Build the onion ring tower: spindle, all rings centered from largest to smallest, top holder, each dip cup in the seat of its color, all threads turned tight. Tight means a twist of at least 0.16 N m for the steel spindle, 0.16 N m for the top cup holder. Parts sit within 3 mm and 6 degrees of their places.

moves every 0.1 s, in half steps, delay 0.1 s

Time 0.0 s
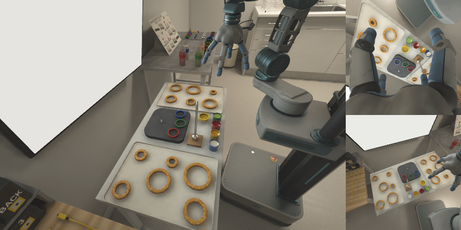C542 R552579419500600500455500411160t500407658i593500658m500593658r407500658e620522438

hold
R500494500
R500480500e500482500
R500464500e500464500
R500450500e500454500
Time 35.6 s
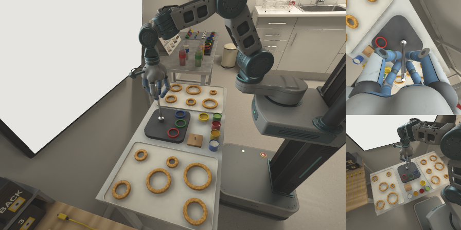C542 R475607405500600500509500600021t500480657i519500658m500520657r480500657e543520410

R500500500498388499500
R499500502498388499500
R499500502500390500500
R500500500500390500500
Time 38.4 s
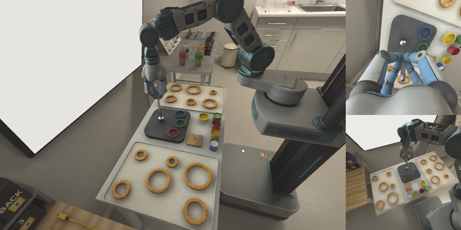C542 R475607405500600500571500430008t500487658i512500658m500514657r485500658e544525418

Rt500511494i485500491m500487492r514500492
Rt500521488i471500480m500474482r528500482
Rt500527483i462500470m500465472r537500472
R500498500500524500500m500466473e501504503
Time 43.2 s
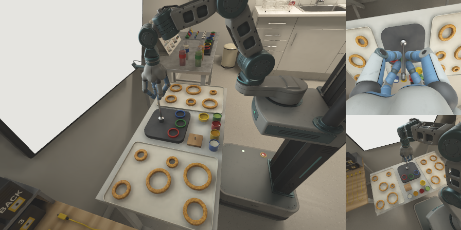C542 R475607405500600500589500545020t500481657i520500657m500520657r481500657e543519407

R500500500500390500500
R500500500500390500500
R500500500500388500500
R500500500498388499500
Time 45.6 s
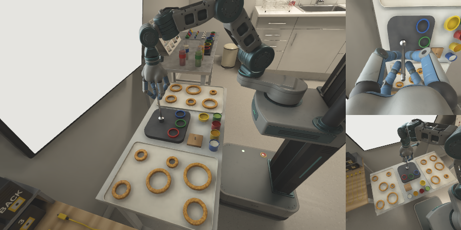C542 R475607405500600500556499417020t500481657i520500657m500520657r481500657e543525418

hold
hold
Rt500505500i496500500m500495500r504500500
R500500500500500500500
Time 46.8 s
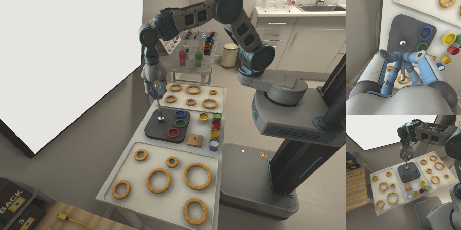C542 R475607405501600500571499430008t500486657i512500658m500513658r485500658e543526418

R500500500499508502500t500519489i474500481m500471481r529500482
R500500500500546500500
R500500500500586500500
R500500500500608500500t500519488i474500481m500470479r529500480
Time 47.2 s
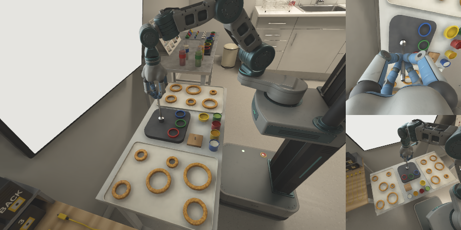C542 R475607405500600500554499416004t500489657i510500657m500511657r488500657e544525418

R500498500500612500500t500522487i470500478m500467476r532500477
R500498500500614500500t500524484i467500474m500464472r535500473
R500498500501614498500t500525483i466500472m500462470r537500471
R500498500501612498500
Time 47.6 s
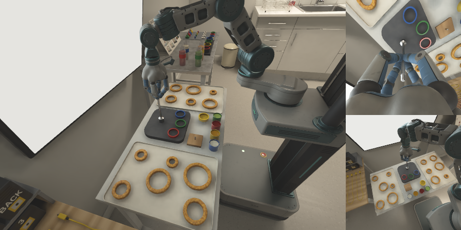C542 R475607405500600500476500403003t500489657i510500657m500511657r488500657e544524417

R499498502500612500500i466500473r537500472
R499498502500614500500
R499498502500614500500e499500497
R499498502500612500500
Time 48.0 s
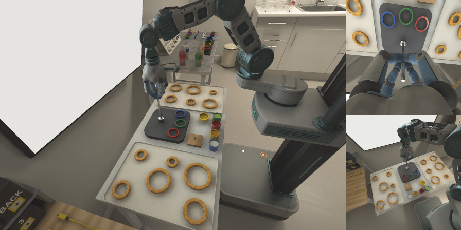C542 R475607405500600500413500451003t500489657i510500657m500511657r488500657e543522415

R501498503500612500500
R501498503500614500500
R501498503500614500500
R501498503500614500500
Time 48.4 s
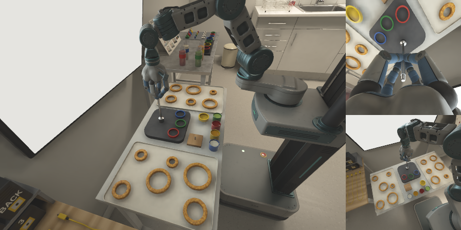C542 R474607405500600500405500530003t500489657i510500657m500511657r488500657e544522414

R502498501498614499500
R502498501498612499500
R502498501500612500500
R502498501501612498500
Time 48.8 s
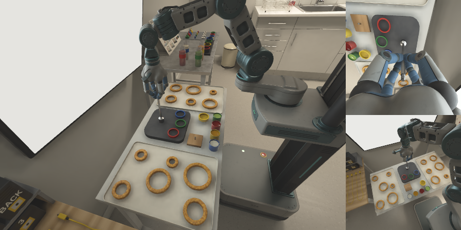C542 R474607405500600500457500590003t500489657i510500657m500511657r488500657e543521412

R502498501500606500500
R502498501500568500500
R504498501500526500500
hold
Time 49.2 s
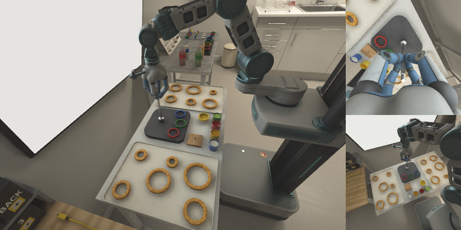C542 R474607405500600500516500599003t500489657i510500657m500511657r488500657e543520410

hold
R502498501500538500500
R502498501500576500500i467500474m501462470e500500500
R502498501500594500500m501462470
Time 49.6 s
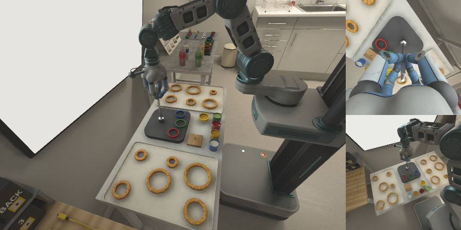C542 R474607405500600500534500594003t500489657i510500657m500511657r488500657e543520409

R502498501500590500500m501462469
R503498499500558500500m501462469
R503498499500522500500m501462469
Rm501462469
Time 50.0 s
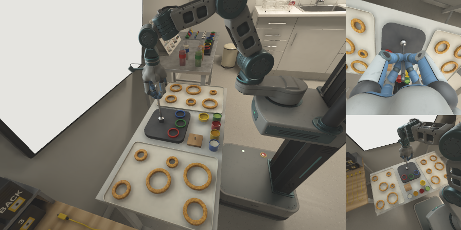C542 R474607405500600500576500565003t500489657i510500657m500511657r488500657e543520409

Rm501462469
Rm502462469
R502498501500512500500m502462469
R502498501500534500500t501525483m502462469
R502498501500552500500t501525483m502462469
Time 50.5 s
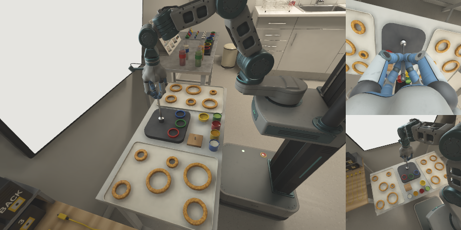C542 R474607405500600500578500562003t500489657i510500657m500511657r488500657e543520408

R503498499500560500500t501525483m502462469
R503498499500548500500t501525483m502462469
Rt501525483m502462469
R503498499500506500500t501525483i468500475m502462469
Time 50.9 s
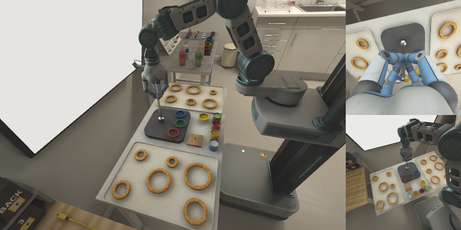C542 R475607405500600500596500529003t500489657i510500657m500511657r488500657e543519407

R502498501500500500500t501525483m502462469
Rt501525483m502462469
Rt501519488i475500482m502470478r529500480
Rt500507496i491500495m501489494r511500494
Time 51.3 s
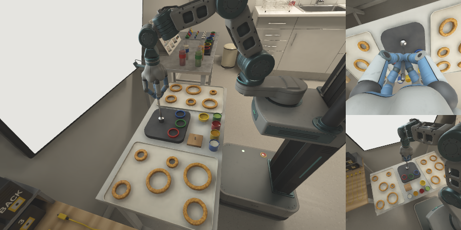C542 R475607405500600500596500526003t500489657i510500657m500511657r488500657e543519407

Rt500499500i501500500m500501500r499500500
Rt500497500i503500500m500503500r497500500
Rt500496500i504500500m500505500r495500500
R501500498t500494500i507500500m500507500r494500500
Rt500494500r496500500
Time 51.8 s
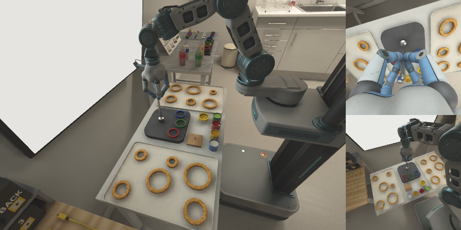C542 R475607405500600500596500527012t500484657i515500657m500515658r484500657e543519407

Rt500497500i504500500m500503500
R500500500500492500500
R499500502500456500500
R499500502500416500500
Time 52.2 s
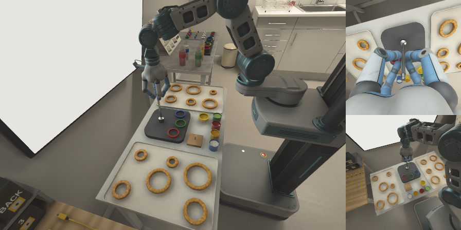C542 R475607405500600500595500532020t500480657i520500657m500519658r481500657e543519407

R500500500500396500500
R500498500500392500500
R500498500500390500500
R500500500500390500500
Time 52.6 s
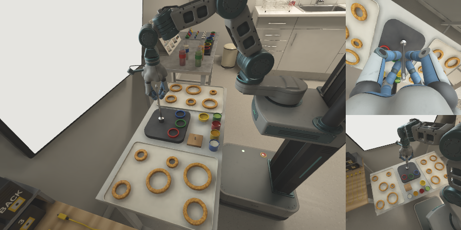C542 R475607405500600500548500588020t500480657i520500657m500519658r481500657e543520409

R500500500500390500500
R500500500498390499500
R500500500498390499500
R500500500500392500500
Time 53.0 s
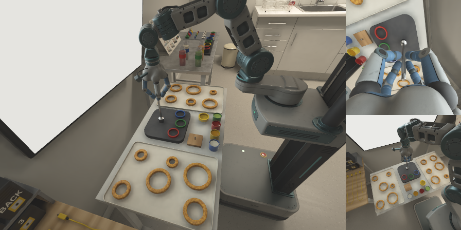C542 R475607405500600500470500595020t500480657i520500657m500519658r481500657e543520411

R500500500500392500500e501506515
R500500500500390500500
R501500503500390500500
R500500500500392500500
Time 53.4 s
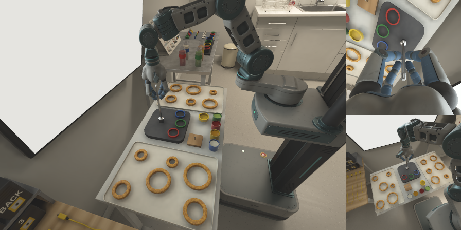C542 R475607405500600500411500546020t500480657i520500657m500519658r481500657e543521413

R500500500500392500500
R500500500500390500500
R500500500500390500500
R501500498500390500500
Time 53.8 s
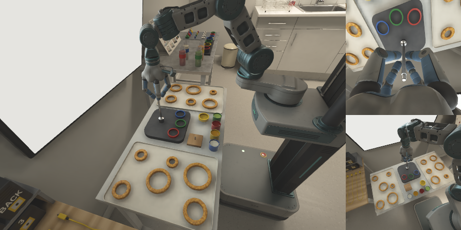C542 R475607405500600500405500469020t500480657i520500657m500519658r481500657e543522415

R500500500500392500500
R500498500500392500500
R500500500500390500500
R500500500500390500500
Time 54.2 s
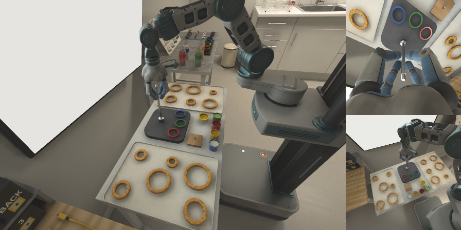C542 R475607405500600500456500410020t500480657i520500657m500519658r481500657e544523416

R500500500500392500500e501510509
R500500500500392500500
R500500500500390500500
R500500500500390500500
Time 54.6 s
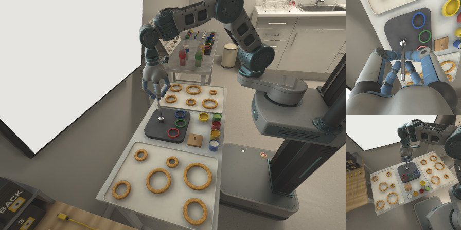C542 R475607405500600500533500406020t500480657i520500657m500519658r481500657e543525418

R500500500500390500500
R502500501500390500500
R500500500499392502500
R500500500499398502500
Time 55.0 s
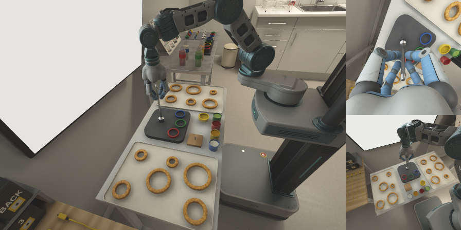C542 R475607405501600500591499458020t500480657i520500657m500519658r481500657e543526418

R500498500500434500500
hold
R500500500
Rt500504500i496500500m500495500r505500500
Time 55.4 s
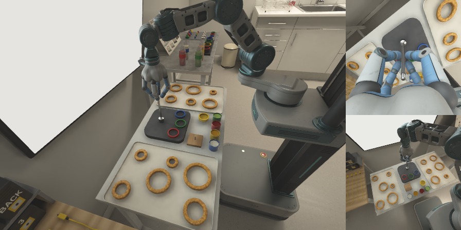C542 R475607405500600500600500496020t500480657i520500657m500519658r481500657e544526419

hold
Rt500504500i496500500m500494500r505500500
Rt500504500i495500500m500494500r505500500
Rt500504500m500494500r505500500
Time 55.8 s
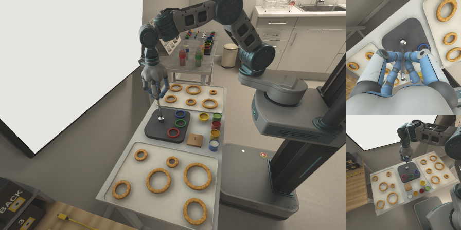C542 R475607405500600500600500495010t500484657i516500657m500514658r486500658e544526419

Rt500504500i495500500m500494500r501500500
Rt500501500i499500500m500497499r502500499
Rt500510494i485500491m500483489r517500490
Rt500517489i474500483m500472481r528500482
Rt500518489i474500482m500471480r528500481
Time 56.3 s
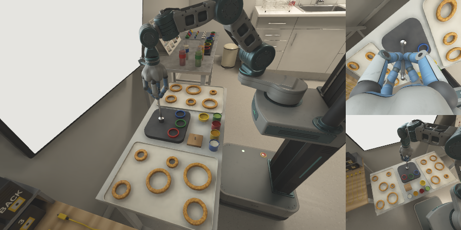C542 R475607405500600500600500495005t500487657i512500657m500511658r488500658e544526419

R500498500500506500500
R500498500500542500500r527500482
R499498502500582500500
R499498502500604500500t500518489i473500482m500471479r529500481e502498501
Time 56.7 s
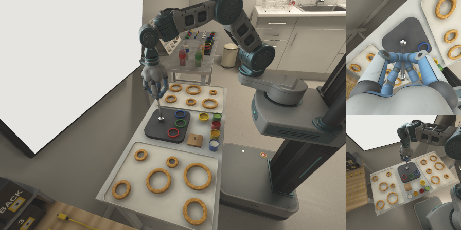C542 R475607405501600500599499483004t500488657i511500657m500510658r489500657e544526419

R500498500500610500500t500520487i470500478m500467475r532500477
R499498502500610500500t500522485i467500474m500464471r535500473
R499498502502608501500t500523484i466500473m500463470r536500472
R501498503502608501500
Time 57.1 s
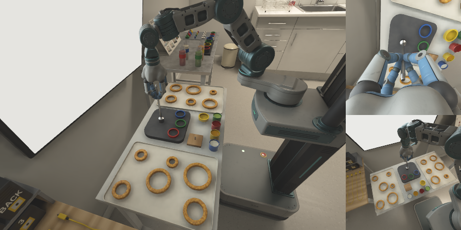C542 R475607405500600499559499419003t500488656i511500656m500510658r489500657e544525418

R501498503500608500500
R501498503500608500500
R501498503501608498500
R501498503501610498500
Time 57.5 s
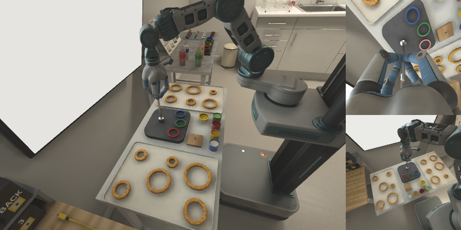C542 R474608405500600500485500401003t500488656i511500656m500510658r489500657e544524417

R501498503500610500500e500498500
R502498501500608500500
R504498501500600500500
R502498501501566498500
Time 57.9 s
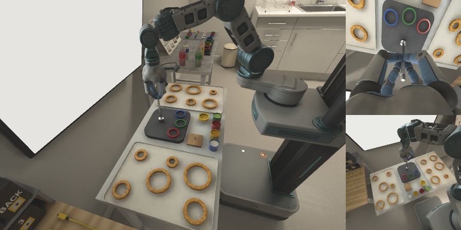C542 R474608405499600500419499441003t500488656i511500656m500510658r489500657e543523416

hold
hold
hold
R504498501500544500500
